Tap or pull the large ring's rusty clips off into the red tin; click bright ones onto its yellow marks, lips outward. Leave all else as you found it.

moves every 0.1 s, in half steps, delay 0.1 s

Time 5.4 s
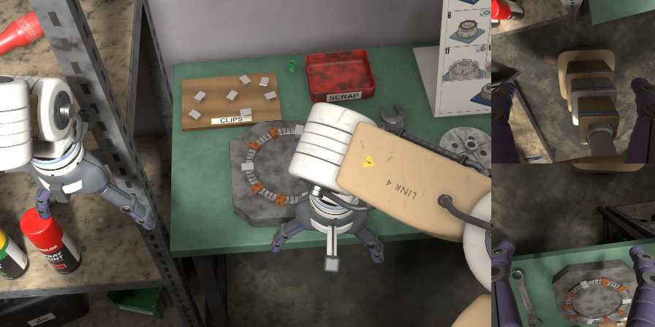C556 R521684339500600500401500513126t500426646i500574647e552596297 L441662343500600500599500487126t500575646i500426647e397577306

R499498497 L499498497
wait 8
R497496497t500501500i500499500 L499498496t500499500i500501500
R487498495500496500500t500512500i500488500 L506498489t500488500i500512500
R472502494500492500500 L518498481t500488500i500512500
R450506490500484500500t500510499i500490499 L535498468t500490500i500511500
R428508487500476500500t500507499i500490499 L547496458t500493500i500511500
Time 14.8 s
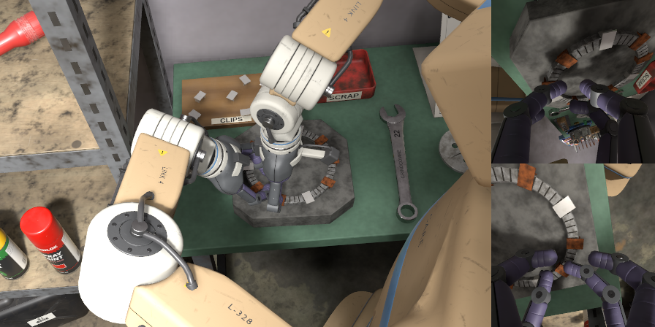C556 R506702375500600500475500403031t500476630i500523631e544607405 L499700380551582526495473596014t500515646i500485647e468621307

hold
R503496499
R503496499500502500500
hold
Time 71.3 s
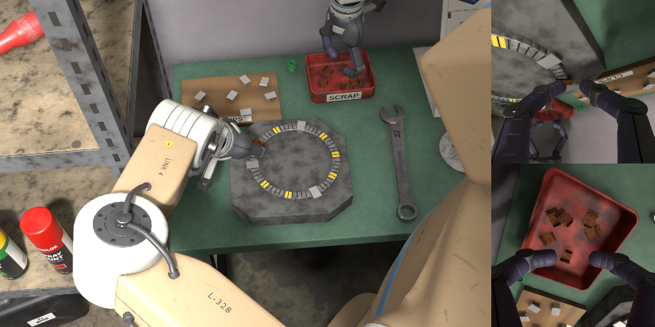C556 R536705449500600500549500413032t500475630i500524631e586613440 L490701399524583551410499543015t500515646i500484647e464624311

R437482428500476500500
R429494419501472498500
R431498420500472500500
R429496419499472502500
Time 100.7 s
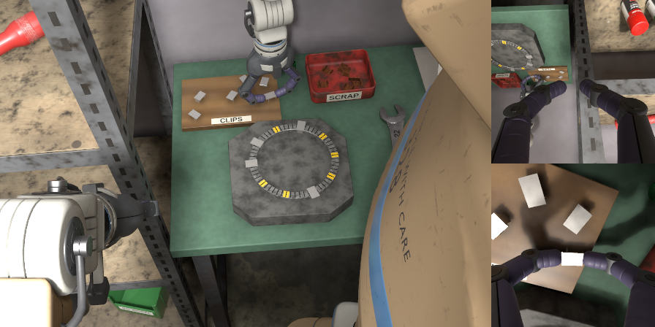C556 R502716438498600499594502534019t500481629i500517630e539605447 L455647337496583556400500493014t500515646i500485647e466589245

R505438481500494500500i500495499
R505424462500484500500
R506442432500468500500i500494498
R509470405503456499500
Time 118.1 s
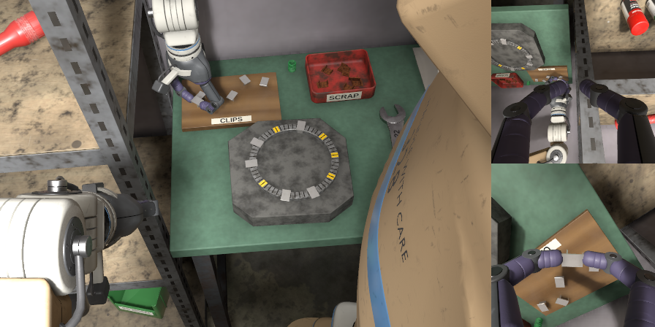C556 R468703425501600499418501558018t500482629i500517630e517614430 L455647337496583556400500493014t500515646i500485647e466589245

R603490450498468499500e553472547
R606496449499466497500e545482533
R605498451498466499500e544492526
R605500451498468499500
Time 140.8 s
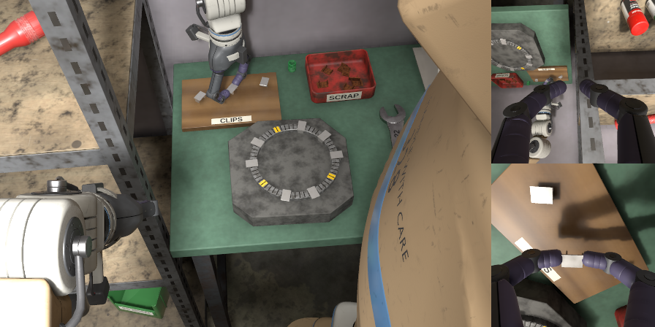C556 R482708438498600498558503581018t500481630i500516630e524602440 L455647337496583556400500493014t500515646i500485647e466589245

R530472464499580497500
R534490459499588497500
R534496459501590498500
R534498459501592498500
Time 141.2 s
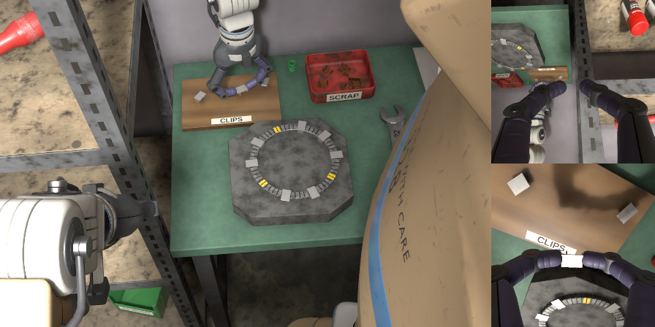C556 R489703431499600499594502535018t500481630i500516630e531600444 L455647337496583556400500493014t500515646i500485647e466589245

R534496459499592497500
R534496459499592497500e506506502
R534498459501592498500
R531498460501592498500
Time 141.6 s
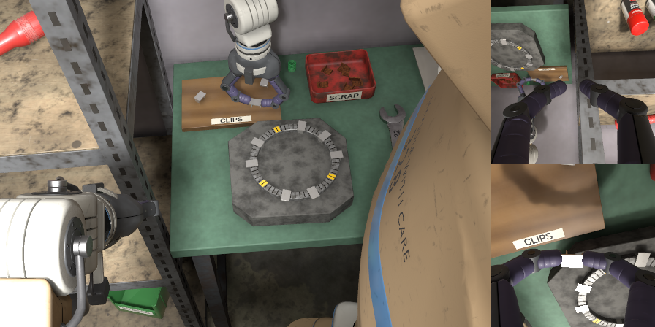C556 R496703423500600499595500467018t500481630i500516630e534602445 L455647337496583556400500493014t500515646i500485647e466589245

R534498459501592498500
R531500462500586500500
R529506466500576500500
R519512477500550500500
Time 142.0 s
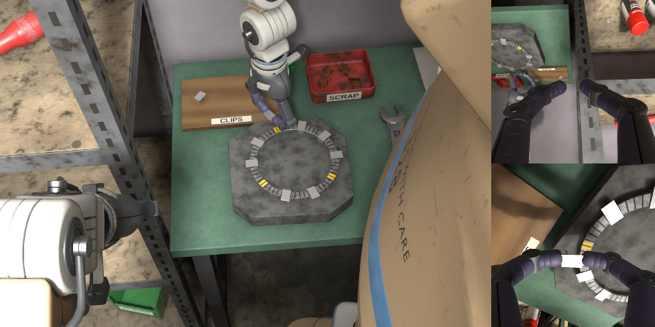C556 R503704414500600500548500412018t500481630i500516630e536606445 L455647337496583556400500493014t500515646i500485647e466589245

R509518488500524500500
R504512495
R503502497
hold
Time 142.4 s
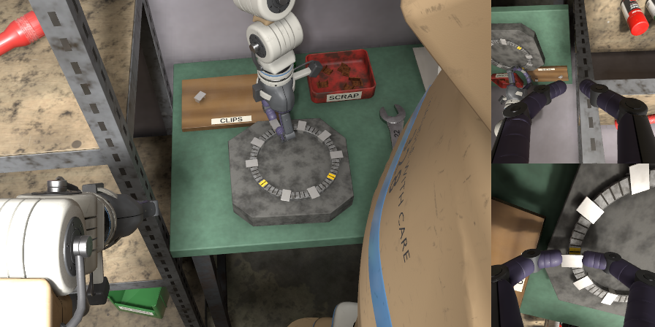C556 R504707413500600500539500408018t500481630i500516630e536608445 L455647337496583556400500493014t500515646i500485647e466589245

hold
R506498496506494502500
R508502495509490503500
R508504496513492505500e482502491
R503502497515498505500
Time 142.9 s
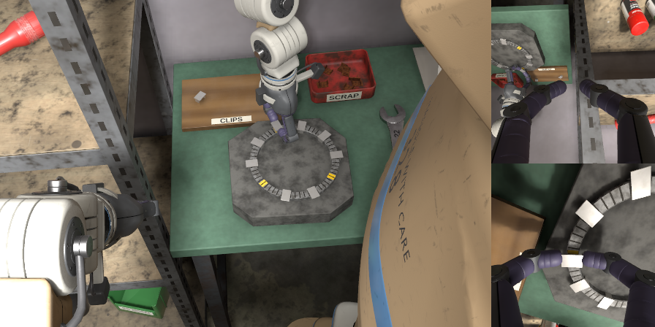C556 R505708413497600506543507410018t500481630i500516630e534608444 L455647337496583556400500493014t500515646i500485647e466589245

R501500498
R502500501500500500500
R501500503491500497500
R502502501484500492500i500493497
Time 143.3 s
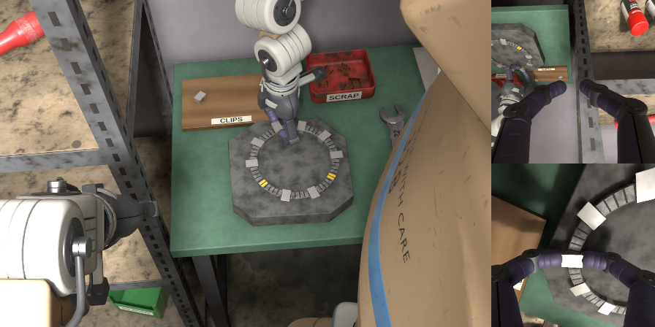C556 R505709413497600508543509410018t500481630i500516630e533609443 L455647337496583556400500493014t500515646i500485647e466589245

R500504500480500491500
R501502498483500494500
R501500498490500498500
hold
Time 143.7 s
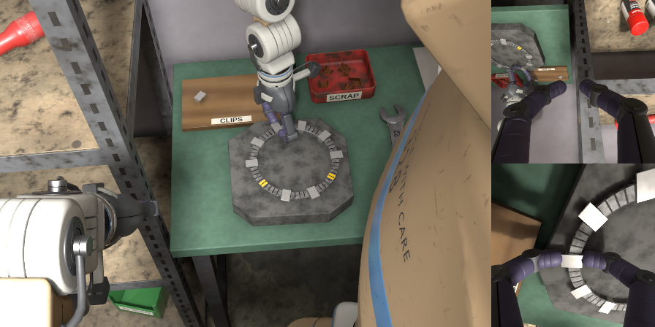C556 R505710413502600495543495410018t500481630i500516630e536608445 L455647337496583556400500493014t500515646i500485647e466589245

R501496498500500500500
hold
hold
Rt500503499i500495497
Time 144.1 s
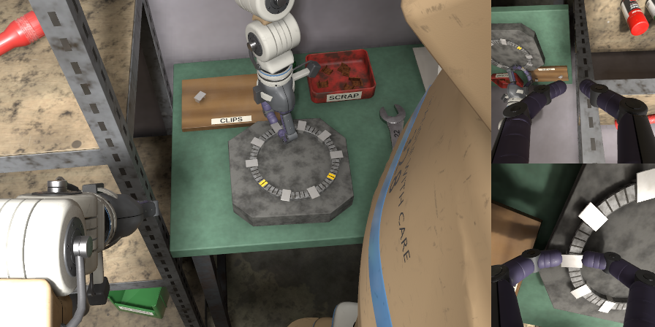C556 R505710413502600495543494410018t500481630i500516630e536608445 L455647337496583556400500493014t500515646i500485647e466589245

Rt500501500i500498499
Rt500499500i500501500
Rt500497500i500503500
Rt500495500i500505500
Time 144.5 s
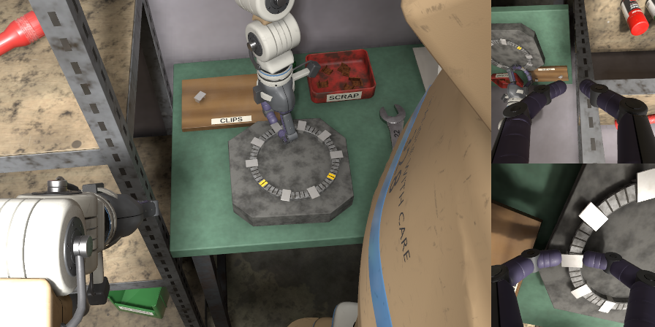C556 R505710413502600495543494410021t500480630i500518630e536608445 L455647337496583556400500493014t500515646i500485647e466589245

Rt500494500i500507500
Rt500498500i500505500
hold
R503496497
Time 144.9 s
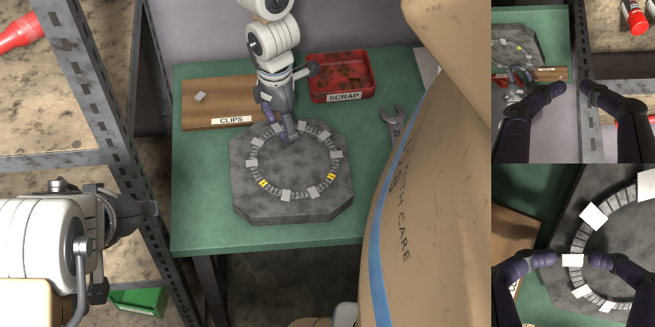C556 R505710413502600495543494410031t500475630i500523630e536608445 L455647337496583556400500493014t500515646i500485647e466589245

R503490497
R503484497
R503482492502502501500
R505482487504504501500
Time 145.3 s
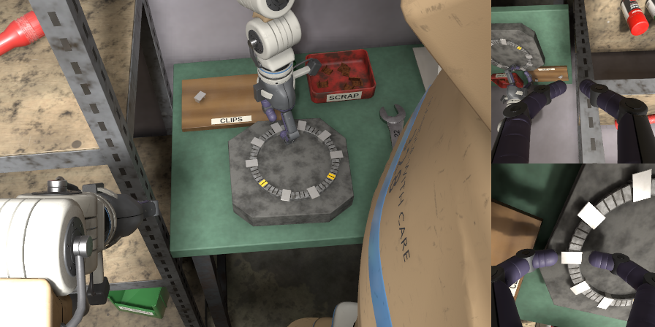C556 R505708412502600495543495410031t500476630i500524630e537607445 L455647337496583556400500493014t500515646i500485647e466589245

R506488477506506502500
R506494470508506503500
R507502475506504502500
R505508487
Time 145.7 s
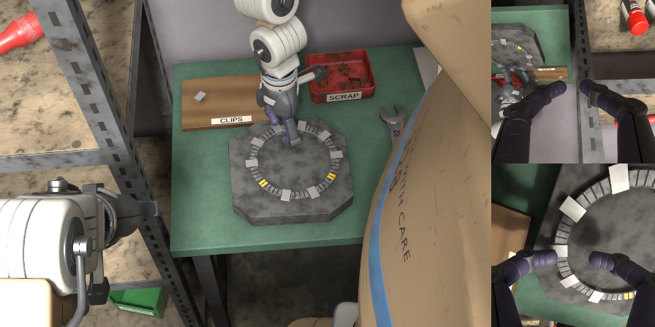C556 R506706408500600499540499408031t500476630i500524630e535608444 L455647337496583556400500493014t500515646i500485647e466589245

R504510495
R503510499
R503514497
R503518497500500500500
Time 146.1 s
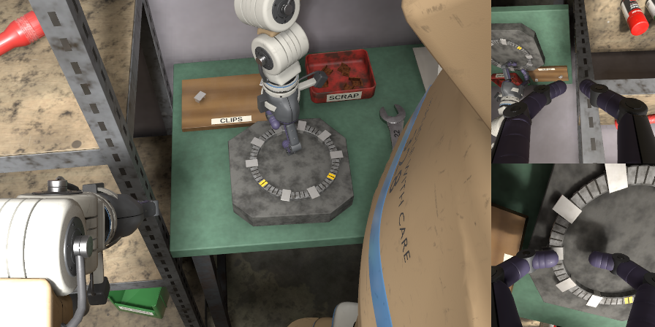C556 R506708408500600500539500408030t500477628i500524630e534609443 L455647337496583556400500493014t500515646i500485647e466589245

R504516495t500498504
Rt500497506
Rt500497507
hold
R506510494t500496508
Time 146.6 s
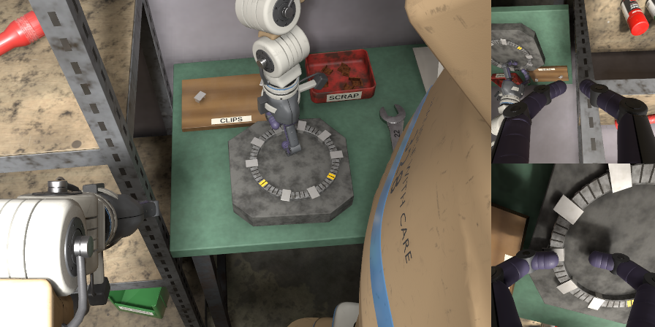C556 R506709408499600501539502408030t500478626i500524630e533610443 L455647337496583556400500493014t500515646i500485647e466589245

R506498494t500496508
R505484498497496497500t500496508
R500470511497476497500t500496506
R497460525498454499500
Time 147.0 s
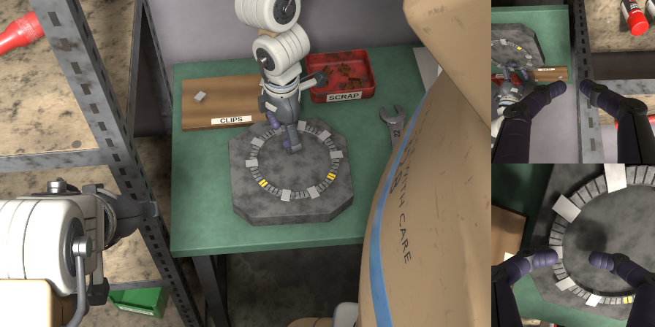C556 R506707408500600500542500409033t500474633i500524630e534607444 L455647337496583556400500493014t500515646i500485647e466589245

R498468535498432499500t500501497
R495484543501418498500t500503495
R492494546500414500500e512480509
R491496548500412500500
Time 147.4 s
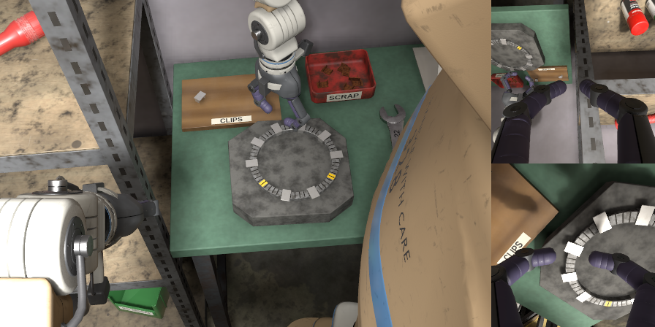C556 R505702415500600500578500437033t500475632i500524630e538604446 L455647337496583556400500493014t500515646i500485647e466589245

R492496550500410500500
R493496549500410500500
R493496549502410501500
R494496547502410501500
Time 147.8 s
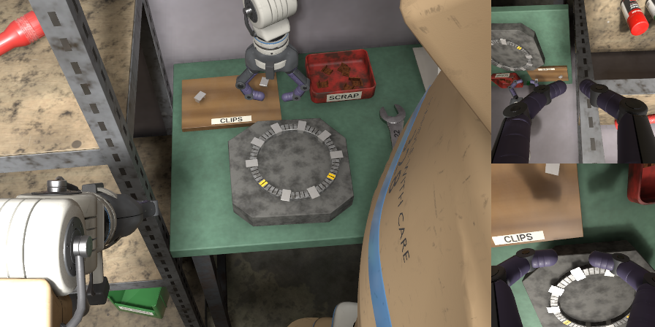C556 R503702427500600499600500499031t500476630i500524630e541601448 L455647337496583556400500493014t500515646i500485647e466589245

R491496548500408500500
R491498548500408500500
R493498549500410500500e496490499
R494500547500412500500e492490497
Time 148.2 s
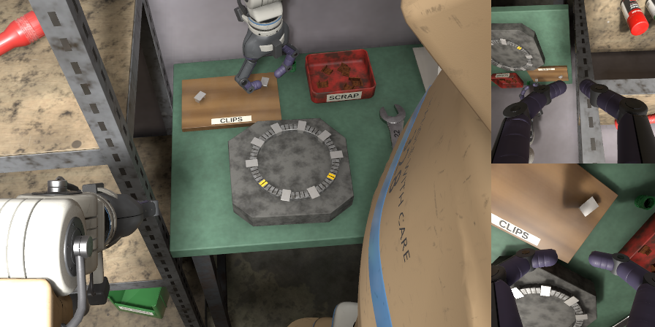C556 R501702438501600500578500562031t500476630i500524630e542599449 L455647337496583556400500493014t500515646i500485647e466589245

R494516540501420503500e481500495
R495530530502438501500e476514491
R498532516502466501500e480518491
R501528503
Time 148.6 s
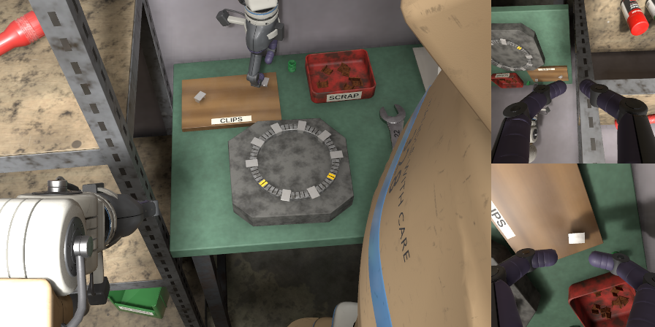C556 R499706447501600500531500595031t500476630i500524630e540599448 L455647337496583556400500493014t500515646i500485647e466589245

R503516499500498500500
hold
hold
R501496496
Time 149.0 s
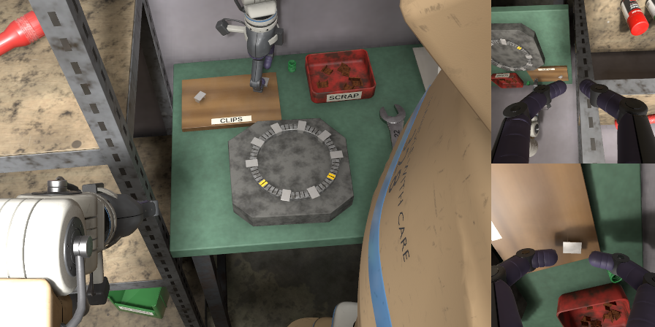C556 R499710448501600500527500596031t500476630i500524630e538602447 L455647337496583556400500493014t500515646i500485647e466589245

R501500496
R501510498497500501500
R499522497495500502500
R499524496
R501518496
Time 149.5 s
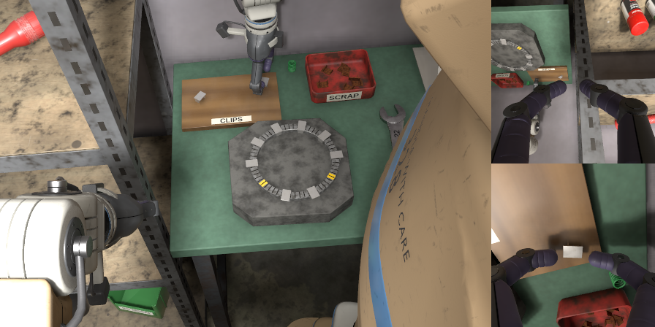C556 R499713448500600498527502596031t500476630i500524630e537603446 L455647337496583556400500493014t500515646i500485647e466589245

R503508499
R503502499t500504500i500495500
hold
hold
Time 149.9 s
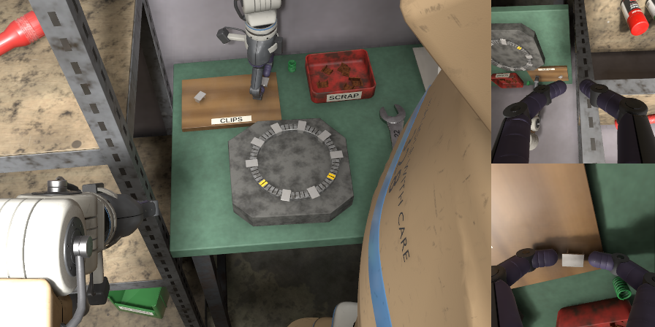C556 R498716448500600498527502596029t500477630i500523630e536605445 L455647337496583556400500493014t500515646i500485647e466589245

Rt500503500i500496501
Ri500496501
Rt500503500i500496501
Rt500499500i500499500
Rt500501499i500497499
R501498496t500502498i500495498
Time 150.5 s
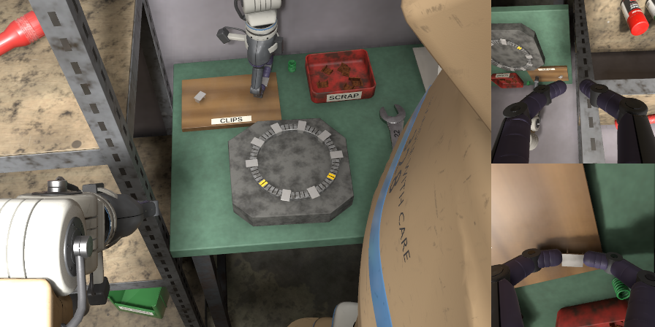C556 R498716448500600498527502596020t500481630i500517630e536605445 L455647337496583556400500493014t500515646i500485647e466589245

R501484496
R504464495500498500500t500504498i500494498
R510436484500492500500t500504499
R515422469500484500500
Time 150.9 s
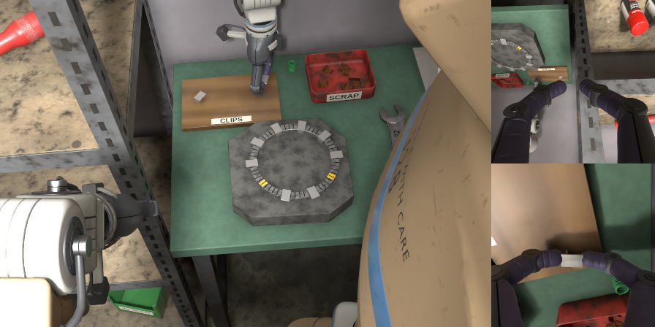C556 R498713448499600498526502597018t500481629i500516630e538603446 L455647337496583556400500493014t500515646i500485647e466589245

R527440444502468501500
R538468418502454501500
R545486406500446500500
R545494406501444498500
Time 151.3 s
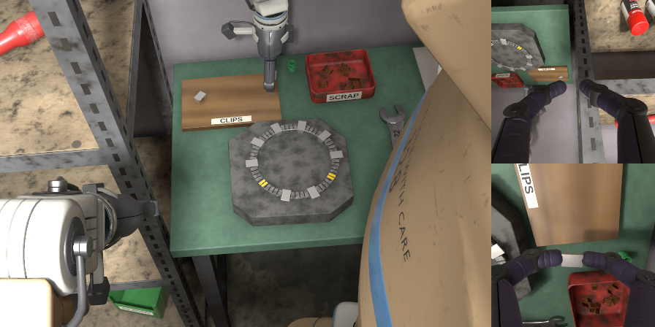C556 R505701434499600499498501600018t500482630i500516630e545597450 L455647337496583556400500493014t500515646i500485647e466589245

R545496406501446498500
R545498406500446500500e469502491
R546498404500444500500
R545496406500446500500
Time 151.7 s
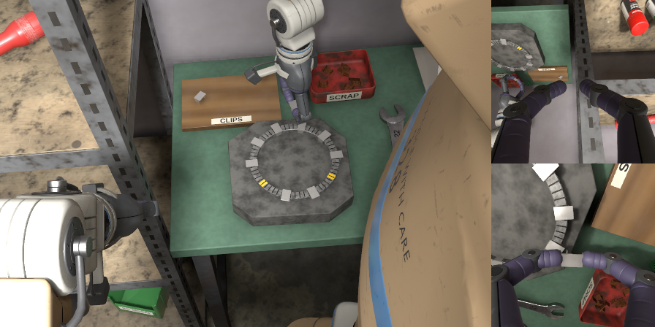C556 R513701416499600499462500593018t500482630i500516630e542598449 L455647337496583556400500493014t500515646i500485647e466589245

R545498406501446498500e440532472
R545500406501446498500
R542506409500448500500
R537512422500456500500
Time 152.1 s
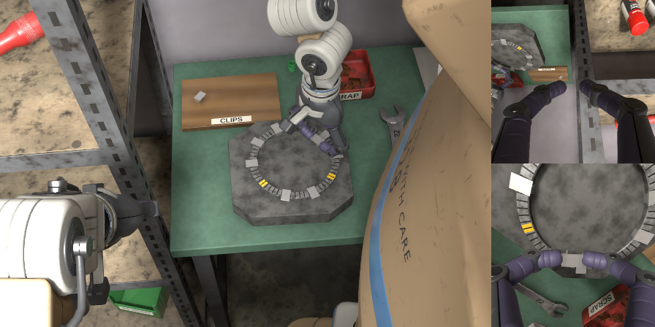C556 R523701396500600500428500569018t500482630i500516630e528604442 L455647337496583556400500493014t500515646i500485647e466589245

R523522453498474499500
R509526482500490500500
R504516495
R503504499
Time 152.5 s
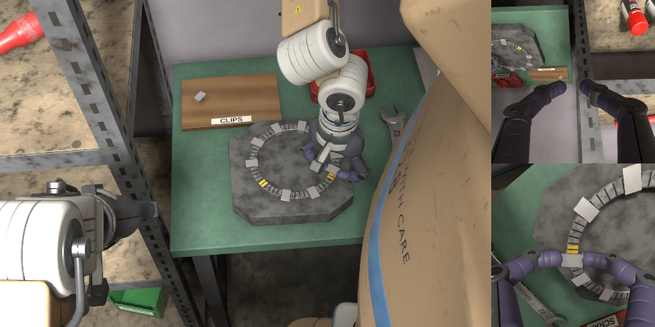C556 R528706385500600500414500552018t500482630i500516630e518612432 L455647337496583556400500493014t500515646i500485647e466589245

hold
hold
R499500496495496492500
R501504492489492483500e508482513
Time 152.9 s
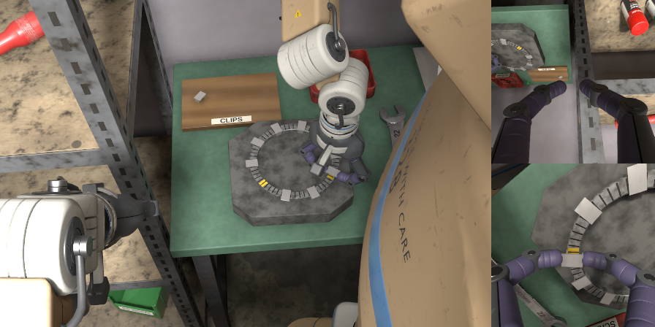C556 R528707385501600500414501551018t500482630i500516630e519612433 L455647337496583556400500493014t500515646i500485647e466589245

R504506484488494481500e463450484
R499502496490498486500e433416457
R495498507e455434467
R501498504501500503500e489482494
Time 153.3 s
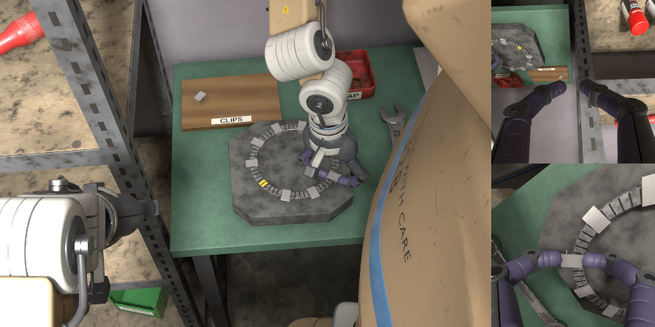C556 R528708384512599493413514548018t500482630i500516630e511600428 L455647337496583556400500493014t500515646i500485647e466589245

R506502500507500509500e501518498
R507504498511500517500e499532496
R505504498510500519500
R501502496509500516500e493526485
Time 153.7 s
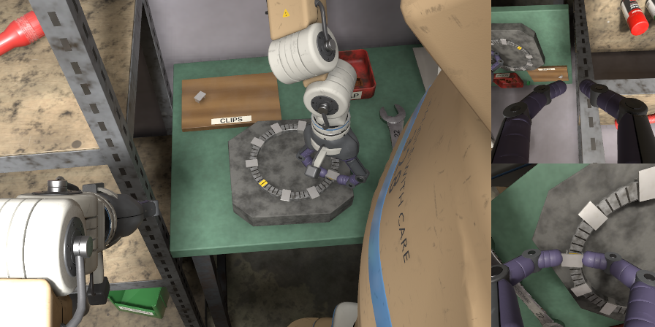C556 R528709385504600498413504548018t500482630i500516630e510606426 L455647337496583556400500493014t500515646i500485647e466589245

R501500496505500508500
hold
hold
Rt500503499i500496499
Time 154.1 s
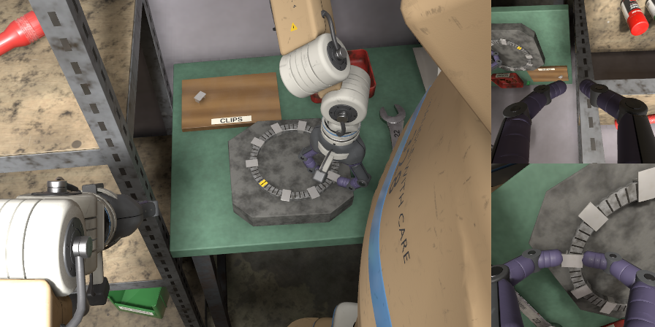C556 R528710384498600501412498548018t500482630i500516630e510608425 L455647337496583556400500493014t500515646i500485647e466589245

Rt500501500i500498500
Rt500499500i500501500
Rt500497500i500503500
Rt500495500i500505499
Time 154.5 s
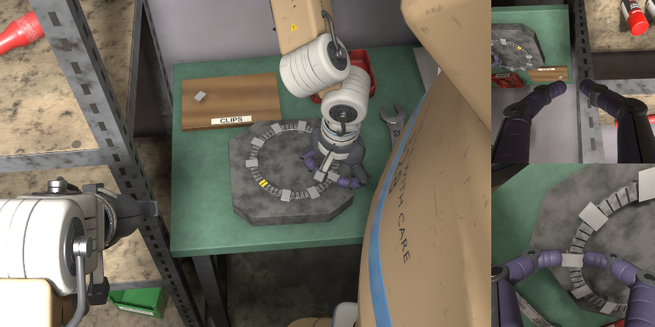C556 R528710384498600501412498548020t500481630i500517631e510608425 L455647337496583556400500493014t500515646i500485647e466589245

Rt500495500i500506500
Rt500497500i500504500
hold
hold
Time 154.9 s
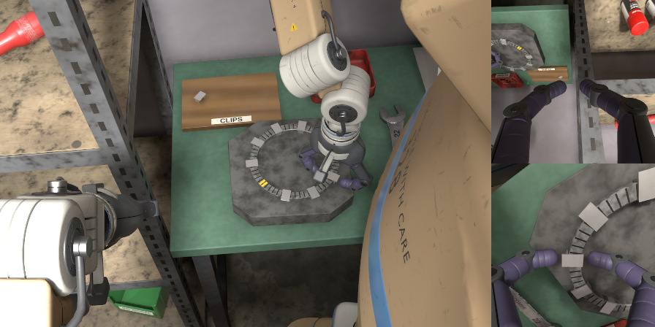C556 R528710384498600501412498548031t500476630i500523630e510608425 L455647337496583556400500493014t500515646i500485647e466589245

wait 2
R501490498
R501484498502502501500e502498505
R499482502500510500500e515498518
R495482509498522499500e528494529
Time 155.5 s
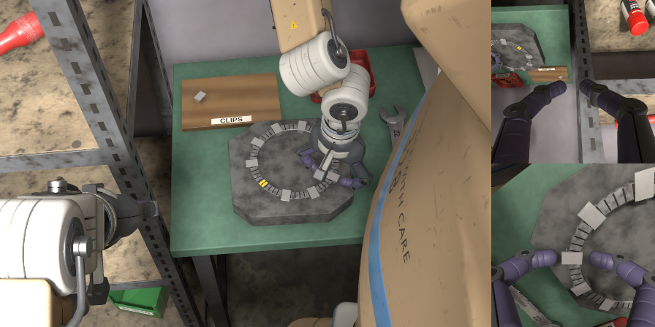C556 R528708384498600501413498549031t500476630i500523630e510607425 L455647337496583556400500493014t500515646i500485647e466589245

R488488517498538499500e544502544
R486496522499548497500e555512548
R489502517499538497500e543514533
R495508509500520500500e524514515
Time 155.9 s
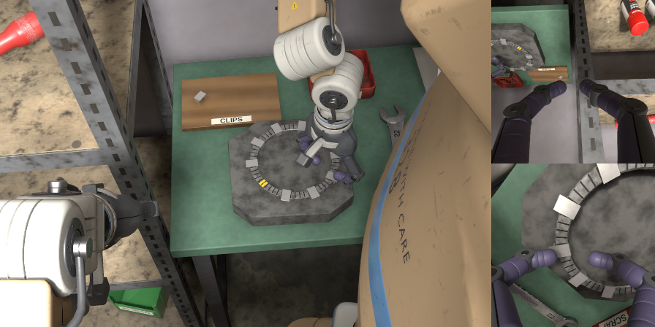C556 R525706388500600500428500569031t500476630i500523630e519608434 L455647337496583556400500493014t500515646i500485647e466589245

R498510499e509512503
R499510496
R501514498t500500501
R498518499
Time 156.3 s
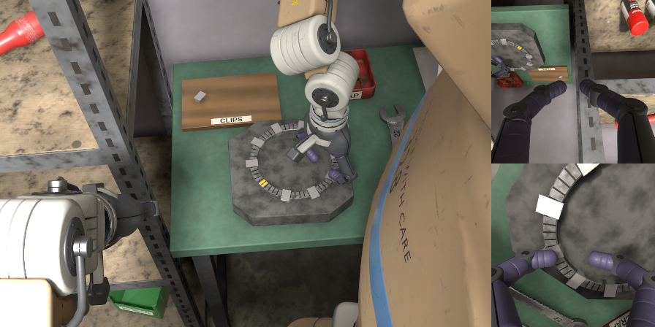C556 R525708389500600500434500576030t500477628i500523630e522611436 L455647337496583556400500493014t500515646i500485647e466589245

R497516501t500498504
hold
Rt500497507
Rt500497508
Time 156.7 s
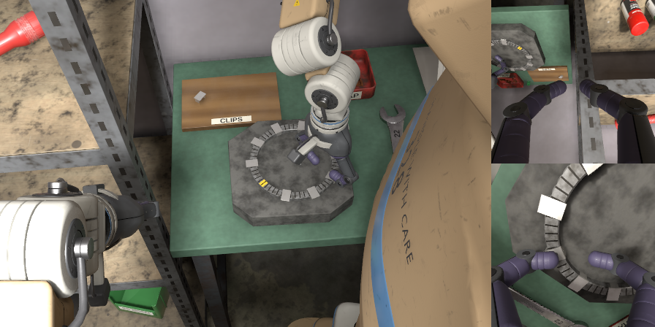C556 R525709389501600499434501575029t500478625i500523630e523611436 L455647337496583556400500493014t500515646i500485647e466589245

R497510501
R496498501t500496508
R494484504504504501500t500496508
R483462513504512501500t500496506
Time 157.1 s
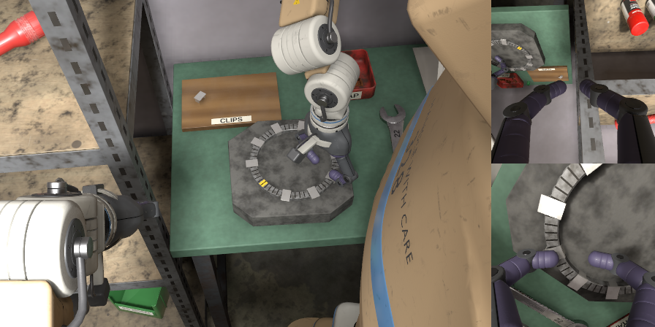C556 R525708389501600499434501575030t500477629i500523630e523611437 L455647337496583556400500493014t500515646i500485647e466589245

R468446524502522501500
R449458541502534501500t500501497
R435478557502544501500t500503496
R429492561502548501500t500502496
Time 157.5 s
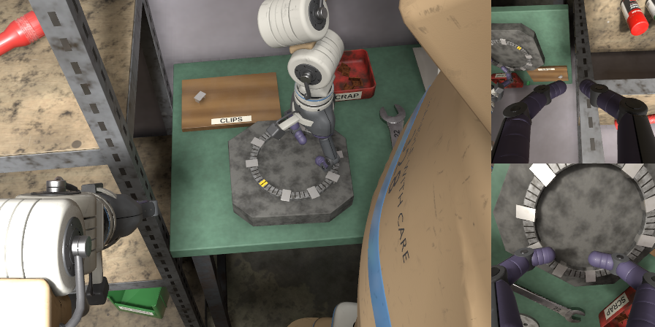C556 R517700395500600500448500585033t500473634i500523630e525602440 L455647337496583556400500493014t500515646i500485647e466589245

R424496564499548502500t500501498
R424498562499548502500
R426496563502548501500
R426496563502550501500e477494487
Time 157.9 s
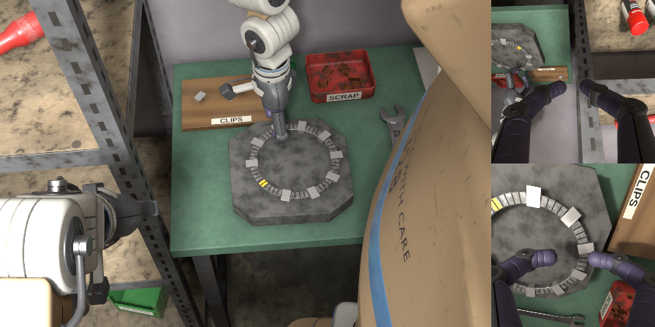C556 R501700409500600499482501598031t500476630i500523630e530599443 L455647337496583556400500493014t500515646i500485647e466589245

R427496561502548501500e470492483
R427496561502548501500e465504479
R426498563501550503500e460510475
R428500563501548503500e457512467
